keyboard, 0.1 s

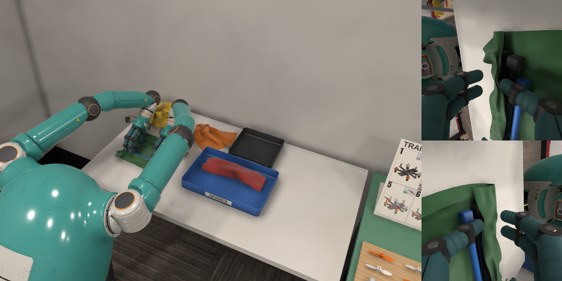R -156 1120 1220, -32 64 -70, -35 -76 -54, 21, tips 0 -19 145, 12 19 146, -12 19 147. L -278 1120 1276, -32 64 -70, 35 76 54, 21, tips 0 19 145, 12 -19 146, -12 -19 146. Base. Camera 1163, 3 64 77, 100 -5 0

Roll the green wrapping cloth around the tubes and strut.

R> d1 w2 i1 l1 z4 L> w2 i2 l1 z5 thumb 0 1 0
